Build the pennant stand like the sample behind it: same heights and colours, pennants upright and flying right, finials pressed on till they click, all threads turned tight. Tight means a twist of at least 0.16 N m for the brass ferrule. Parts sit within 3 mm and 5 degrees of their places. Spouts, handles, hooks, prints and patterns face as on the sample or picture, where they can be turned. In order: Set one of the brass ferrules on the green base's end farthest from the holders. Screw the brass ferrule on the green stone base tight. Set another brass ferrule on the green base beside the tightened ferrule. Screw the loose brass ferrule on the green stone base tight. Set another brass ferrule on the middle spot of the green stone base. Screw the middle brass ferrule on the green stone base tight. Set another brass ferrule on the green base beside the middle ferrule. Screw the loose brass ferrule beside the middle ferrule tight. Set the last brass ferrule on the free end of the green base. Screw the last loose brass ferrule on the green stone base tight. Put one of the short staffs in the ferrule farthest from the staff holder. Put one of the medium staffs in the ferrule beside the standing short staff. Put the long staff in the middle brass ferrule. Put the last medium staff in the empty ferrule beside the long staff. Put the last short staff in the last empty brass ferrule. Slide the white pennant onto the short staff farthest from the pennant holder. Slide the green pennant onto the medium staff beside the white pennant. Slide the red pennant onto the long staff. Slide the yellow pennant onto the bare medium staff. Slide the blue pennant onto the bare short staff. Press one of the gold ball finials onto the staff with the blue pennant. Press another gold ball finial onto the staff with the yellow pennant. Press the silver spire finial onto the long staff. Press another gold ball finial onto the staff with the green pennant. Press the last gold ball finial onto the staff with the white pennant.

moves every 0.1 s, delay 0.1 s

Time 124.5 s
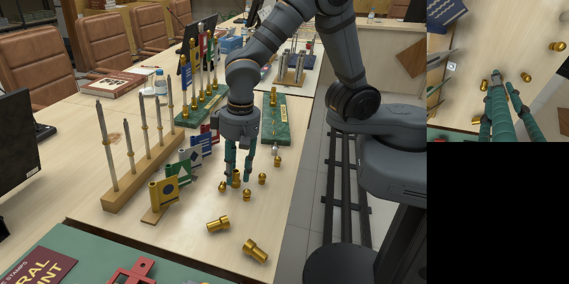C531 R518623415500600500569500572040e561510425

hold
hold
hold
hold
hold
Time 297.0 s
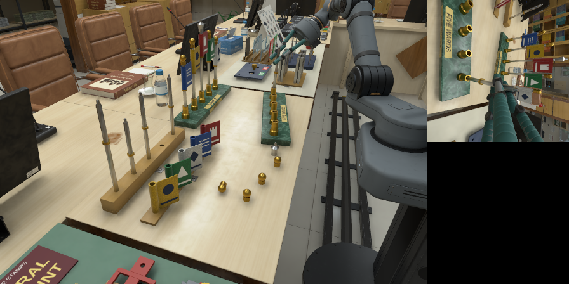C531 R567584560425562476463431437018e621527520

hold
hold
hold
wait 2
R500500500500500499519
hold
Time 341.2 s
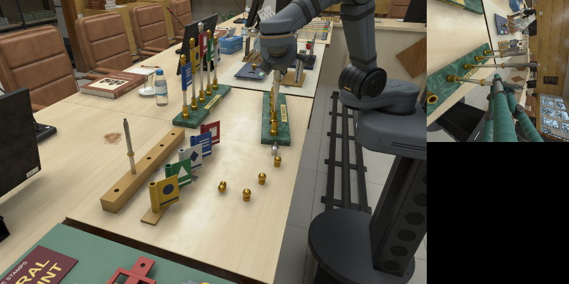C531 R560574499528554580467427560019e589509459

R500505500
R500505499
R500506499
R500506500
R500504500
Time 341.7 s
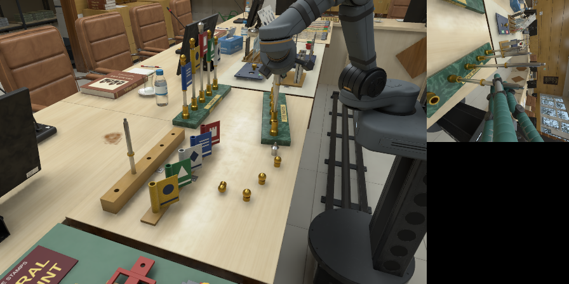C531 R560577499528553580467427560019e588509458

R500500500
hold
hold
hold
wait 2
R499500499500500500519
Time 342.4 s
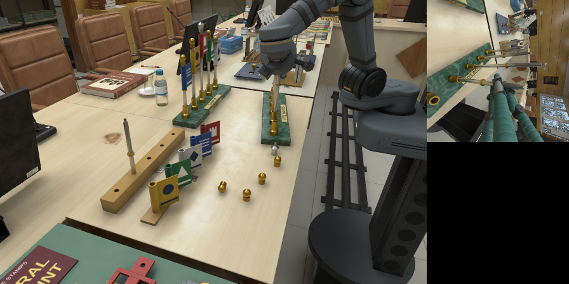C531 R560577499528553580467427560019e588509459

hold
hold
hold
hold
hold
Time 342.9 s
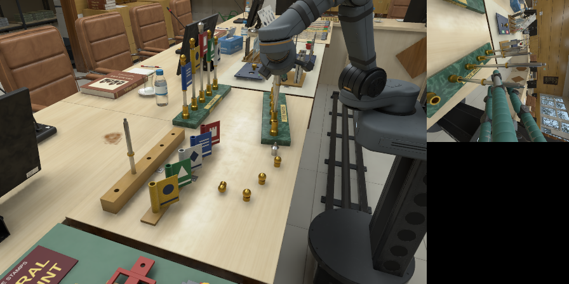C531 R560577498528553580467427560038e588509458

hold
hold
hold
hold
hold
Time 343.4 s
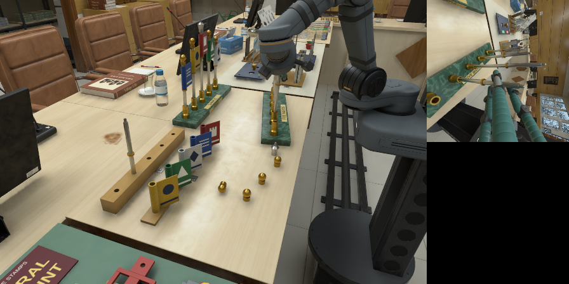C531 R560577498528553580467427560038e588509458

hold
R498495492
R494489483500500500504
R489483472499499500500
R484482467498497500500
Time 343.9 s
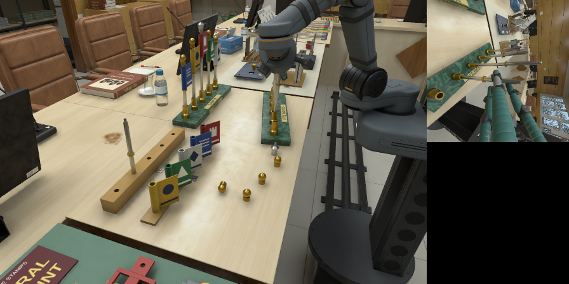C531 R558573492527554579467428561042e587510455

R477490468496491499500
R470500473494486499500
R467506476493483499500
R466507477492482499500
R466507476493481499500
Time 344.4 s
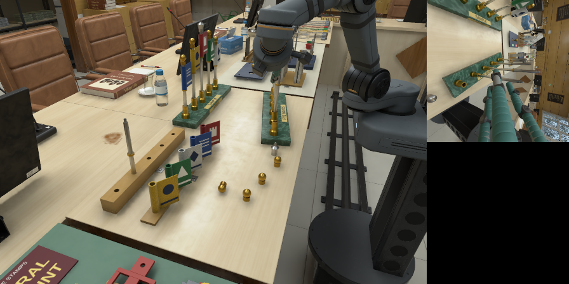C531 R543572477509563577452435559042e585512448

R465507476493481500500
R465508476493481500500
R466507476494481500500
R466507476495480501500
R465507475495479501500
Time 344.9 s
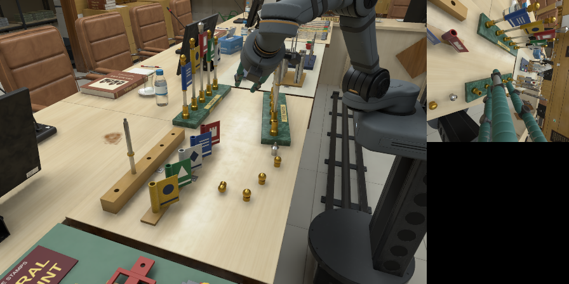C531 R524575464484571569433441545042e584514445

R465507476496480501500
R465507476497480502500
R466507475497480502500
R467506475497479502500
R466506476498479503500
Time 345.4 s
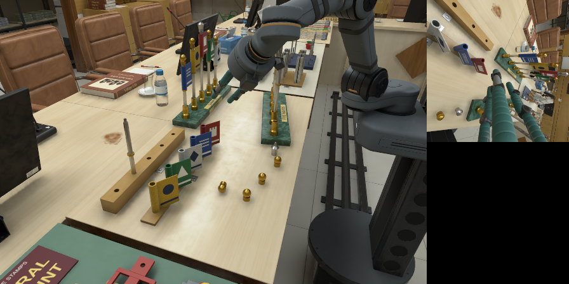C531 R506579452460573555422441522042e583515444

R466507476499480503500
R466507475499480503500
R466506474500480504500
R466506475500480505500
R466506475501480505500
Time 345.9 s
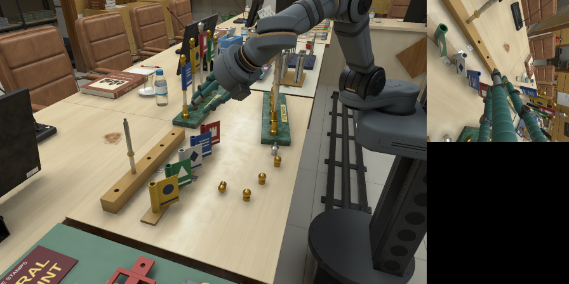C531 R488582439439570538423436494042e580517445

R466506475501480505500
R466506475502480506500
R467506475502480507500
R467506475502481507500
R468506476503482507500
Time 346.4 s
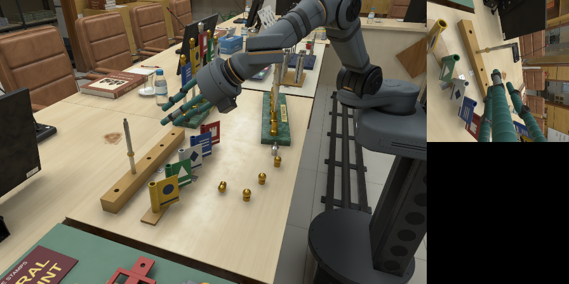C531 R472585427424562519435431469042e575521445

R470506476503483507500
R477505481502486506500
R483503487501490505500
R491501493501494503500
R496500497
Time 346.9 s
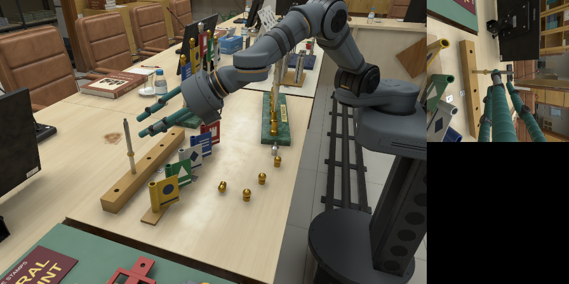C531 R460587417416554502452427451042e568527446

R499500499
hold
hold
hold
R496503500
R490506501
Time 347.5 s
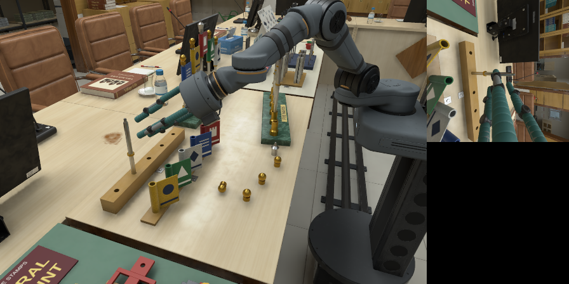C531 R459587417415553501453427451042e568528446

R482511502
R478513501
R478513501
R481511501
R486508500
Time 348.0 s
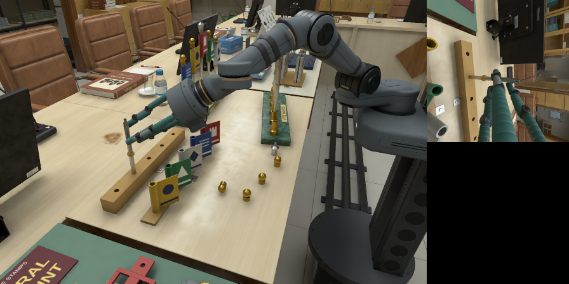C531 R451593418416554502453427451042e562535444

R491505499500499501500
R495502500
hold
hold
R500500500500500500472
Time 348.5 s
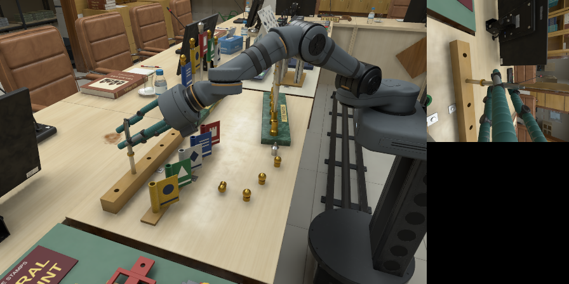C531 R446595418415553501453427451042e559540444

hold
hold
hold
hold
hold
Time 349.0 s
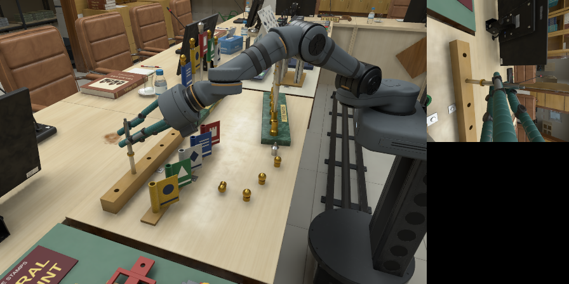C531 R446595418415553501453427451023e559540444

hold
hold
R500500500500500500495
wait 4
R500490500
R500479500
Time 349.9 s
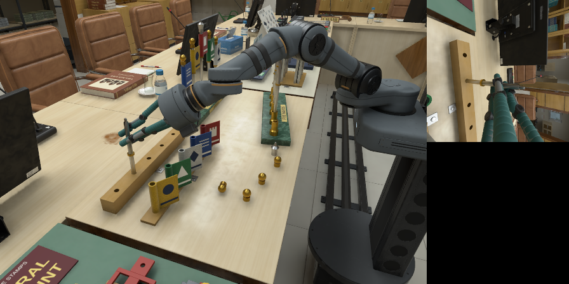C531 R446594418415553501453427451019e559539444

R501464500
R503457502500502500500
R514462508499506498500
R527473516498511496500
R537482521498515495500
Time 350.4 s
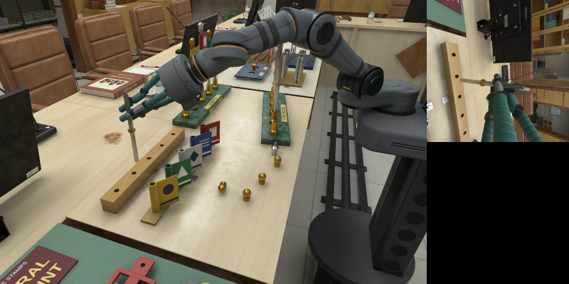C531 R452576421417556507447427456019e565530444

R542486524498518494500
R543488525498519494500
R544489525498519494500
R544489526499520495500
R544489526499520495500
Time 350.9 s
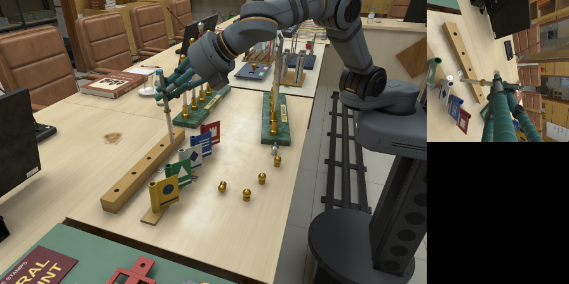C531 R475569434429564529430432479019e577519444

R543489526499520496500
R543489527500520497500
R544490526501520497500
R544493525501521497500
R544496526501521498500
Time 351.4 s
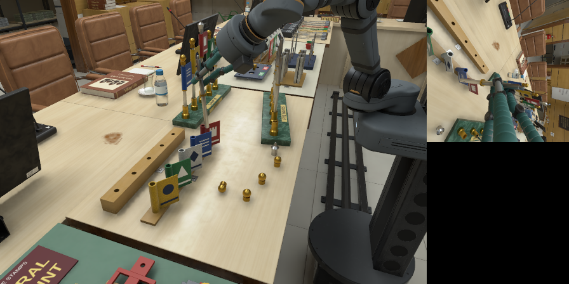C531 R496564446445568548423436503019e584514443

R544499526502521499500
R545502526503520499500
R545505526503520499500
R545507526504520500500
R545507526504520500500
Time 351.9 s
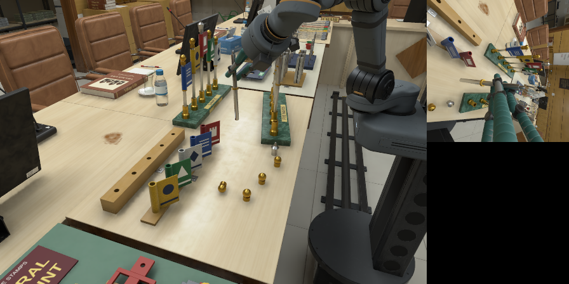C531 R520565459466568566428437528019e592511444

R545507526505520500500
R545506526505520501500
R544506526506520501500
R544507525506520501500
R541509523507519502500
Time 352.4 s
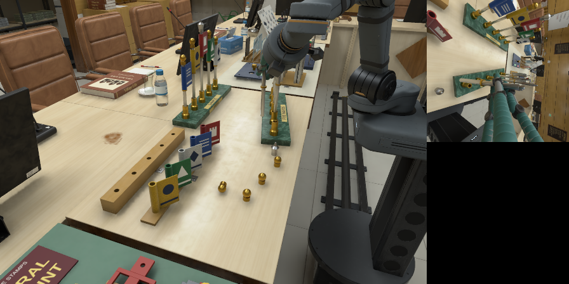C531 R546569473494561579444432547019e597508446

R536511520507517502500
R523513513506513501500
R510515506504509501500
R502511502502505501500
R500505501
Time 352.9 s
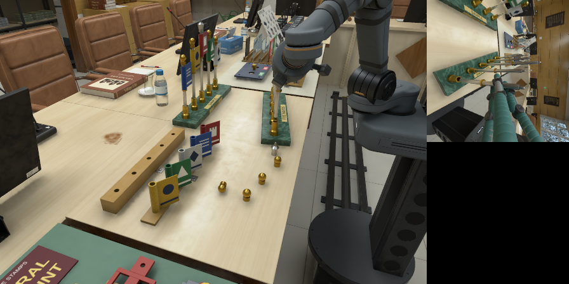C531 R557575478510553584456427551019e593510445

R500501501500501500500
hold
hold
hold
hold
R500502501
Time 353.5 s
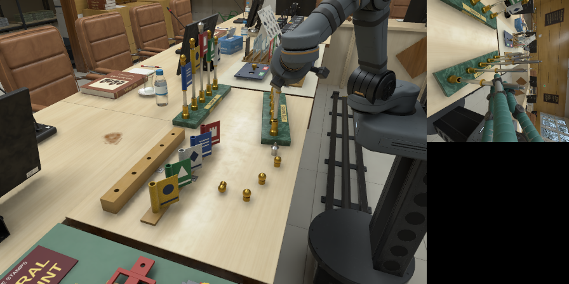C531 R557576479510553584456427552019e593510445

R501504502499500499500
R501505502
R501505502
R500505501
R500505500499500500500
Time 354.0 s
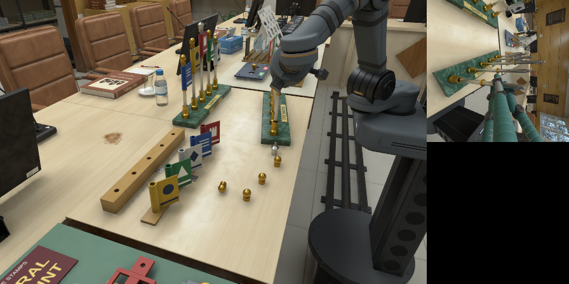C531 R557578480511554584455427552019e592510445

R500506500
R500506500
R500505500
R500505500
R500505500
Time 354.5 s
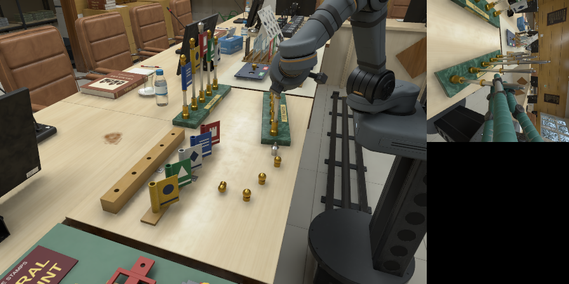C531 R557581480511554583455428553019e591511445

R500505500
R500506500
R500506500
R500505499
R500505499
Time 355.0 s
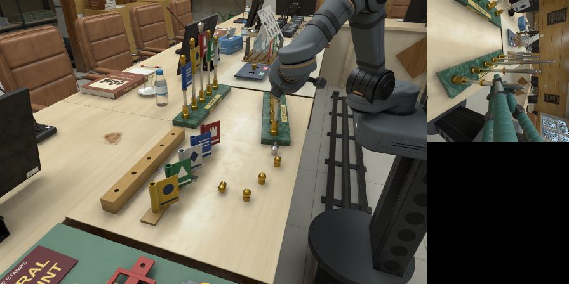C531 R557584480511554583455428553019e590511444

R500506500
R500506500
R500505500
R500505500
hold
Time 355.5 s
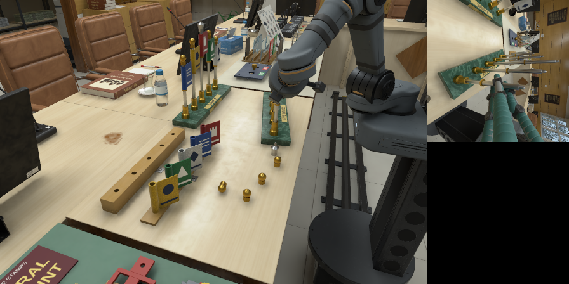C531 R557587480511554583455428553019e589512444

R500500500
hold
hold
hold
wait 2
R500500500500500500519
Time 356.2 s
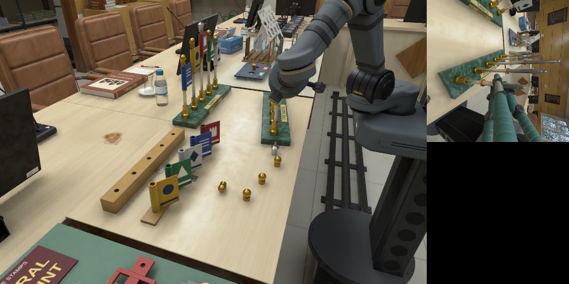C531 R557587480511554583455428553019e589512444

hold
hold
hold
hold
hold
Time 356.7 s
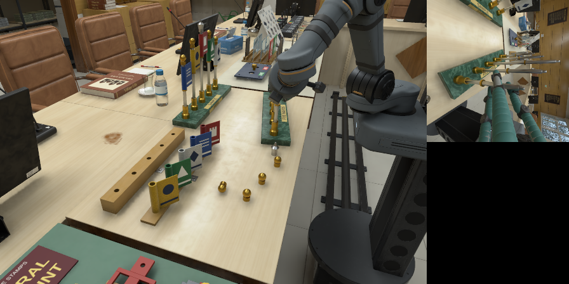C531 R557587480511554583455428553038e589512444

hold
hold
hold
hold
R499496494
R499492487
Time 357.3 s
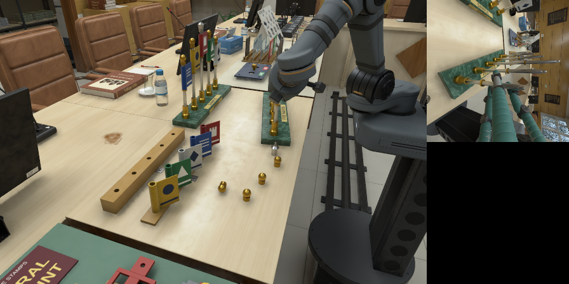C531 R557587480511554583455428553038e589512444

R498487479
R497484476
R497486478
R498490484
R499494491
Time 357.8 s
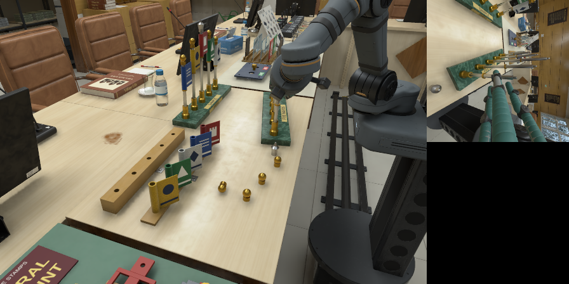C531 R556581470511555583455428553038e590513439

hold
hold
R499500500
hold
hold
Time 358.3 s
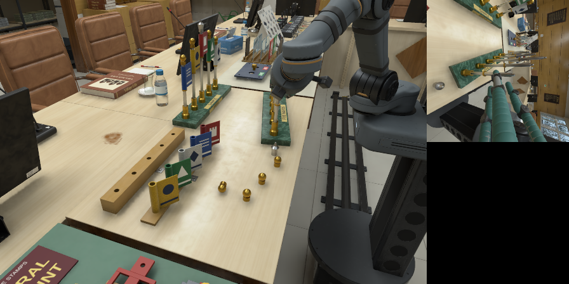C531 R555579467511554583455428553038e590514438

hold
R500496500e501496500
R500490500e501490500
R501484500e500483500
R501478500e500479500
R500473500e501477501
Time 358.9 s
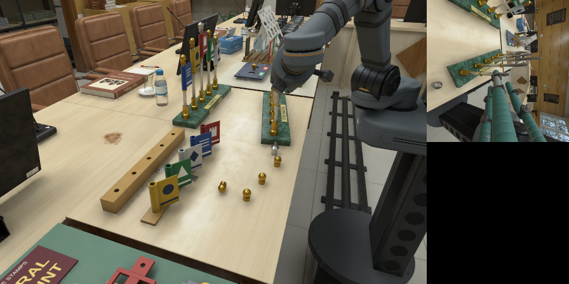C531 R555572467511554583455428553038e590507438

R500474500e501478501
R500477500e500479500
R500479500e500480499
R499481500e499480499
R500480500e499480499
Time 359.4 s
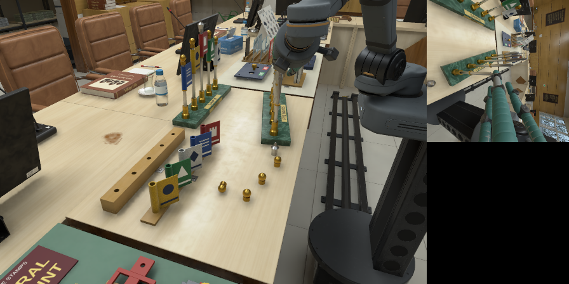C531 R555560467511554583455428553038e590496438

R500480500e500479500
R500479500e500479500
R500480500e499479500
R500479500e500479500
R500480500e500479499
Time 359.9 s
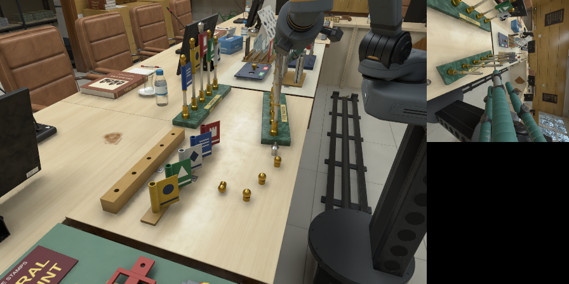C531 R555549467511554583455428553038e590484438

R500484500e498480499
R500490500e498485499
hold
hold
hold
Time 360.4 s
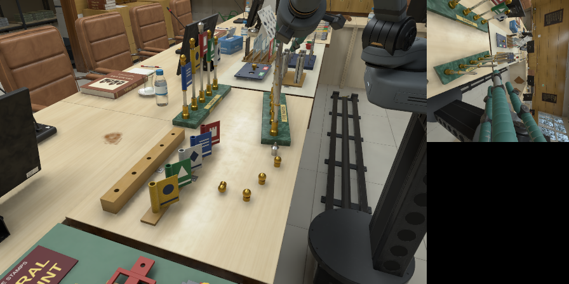C531 R555544467511554583455428553038e590478438

hold
hold
B500506500
B500517500
B500532500
B500545499
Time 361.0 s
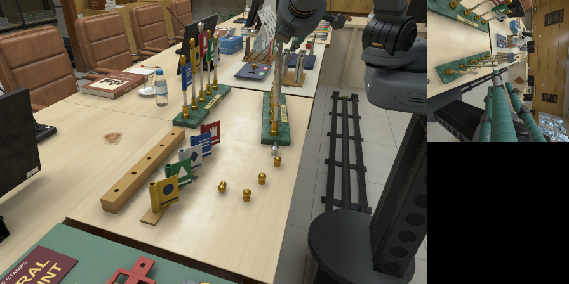C531 R555544465511555583456428553038e589478435

B500555499
B500560499
B500561500
B500558500
B500552499
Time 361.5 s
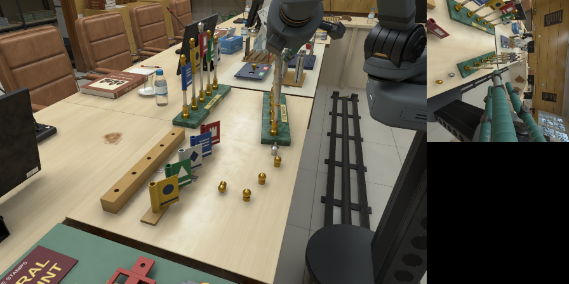C531 R544544438511554583455428553038e578478408

B500543499
B500530500
B500515500
hold
hold
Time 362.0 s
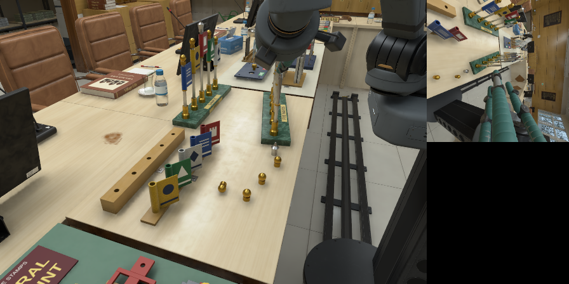C531 R536544419511554583455428553038e571479390

hold
hold
hold
hold
hold
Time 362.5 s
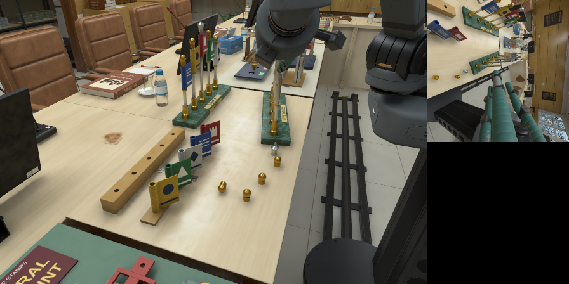C531 R537544420511554583456428553038e571478390

R496504499498501502496
R490510498496503505500
R484516500493505508500
R479521502491507510500
R477524503489508512500
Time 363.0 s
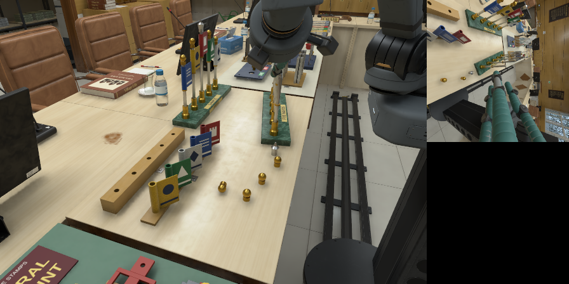C531 R533548419511559580463428559034e569479391

R475526503489509512500
R475526503488509512500
R475526503488510512500
R476525502488510511500
R476525503488510510500
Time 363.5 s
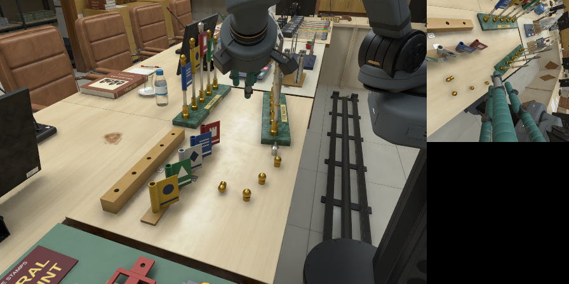C531 R519563421509577563492437577034e559482399

R475525503487511510500
R475525503487512510500
R475525503488512509500
R475525502488512509500
R475525502487512508500
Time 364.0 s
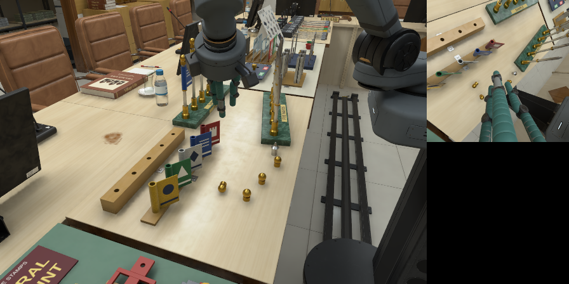C531 R507575422507589546517454587034e553485405

R476524502487512507500
R475524503488513507500
R475525503488513507500
R475525502487513506500
R476525502487513505500
